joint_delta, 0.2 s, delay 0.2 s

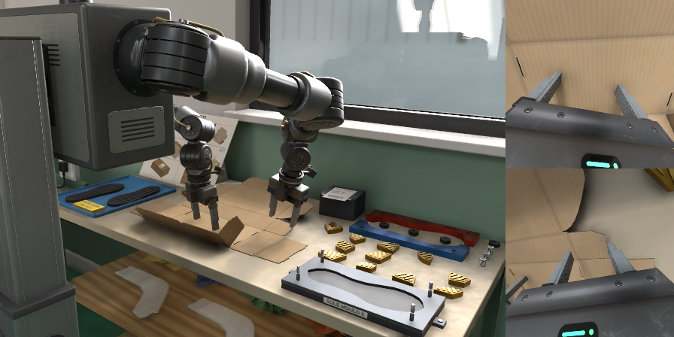R joints 76 11 -106 63 -53 1 139, 604 -85 845, 8 23 -97, 7 -97 -23, 64. L joints 74 16 -112 92 -60 -23 151, 487 120 816, 14 -3 -99, -22 -98 0, 99. Torso joints 830. Base. Camera -444 -859 1346, 73 63 -26, 65 -76 1

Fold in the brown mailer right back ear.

R498499499494501503496500 L494497497490507499492501 B500500500
